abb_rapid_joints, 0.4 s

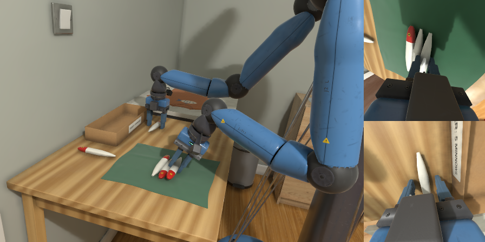R joints -5 26 70 0 -96 -86, 589 -174 787, 0 0 -100, 100 1 0, 54. L joints -27 -19 121 -12 -81 -60, 381 117 794, 41 3 -91, -91 -6 -41, 23. Torso joints 660. Base. Camera 170 798 1220, 28 -89 -36, -94 -33 11
T_ROB_R: MoveAbsJ [-4.7,25.9,70.2,0.0,-96.2,-85.8], vmax, fine, tool0;
T_ROB_R: g_MoveTo 54.3;
T_ROB_L: MoveAbsJ [-26.7,-19.1,120.8,-12.4,-80.8,-60.0], vmax, fine, tool0;
T_ROB_L: g_MoveTo 23.3;
Set_torso [660.4];
Set_base [0.0,0.0,0.0];

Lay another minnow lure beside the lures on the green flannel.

T_ROB_R: MoveAbsJ [-4.7,25.9,70.2,0.0,-96.2,-85.3], vmax, fine, tool0;
T_ROB_R: g_MoveTo 15.3;
T_ROB_L: g_MoveTo 38.3;
Set_base [-0.1,-0.1,0.0];
